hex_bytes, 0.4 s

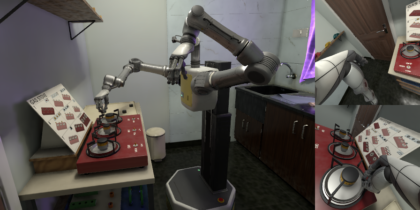R -382 395 1246, 4 99 -15, -51 -11 -85, 3, tips 17 40 134, 26 60 136, 7 58 135, -11 46 60. L 81 128 814, 0 100 0, 53 0 85, 104, tips 9 10 133, 25 -112 135, 6 -113 135, -11 -113 131. Base. Camera 535, -1 28 96, 100 4 0

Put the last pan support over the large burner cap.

8008067F0800800800C577DF7607FF7FB89D7FD8028B87FE7FF7DC857800800800800800800000800800800800800800800800800800800800800800800
